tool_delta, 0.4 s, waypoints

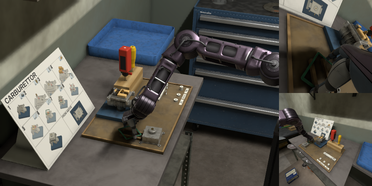R -25 1076 1458, 0 100 0, -46 0 89, 50, tips 12 -5 104, 12 80 105, 6 36 55, -8 34 51, -18 33 46. Base. Camera 2002, 1 53 85, 100 -1 0

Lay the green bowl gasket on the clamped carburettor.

R500501491500500500485t500508501i500492501m500501499r500501498l500501499 B500500500
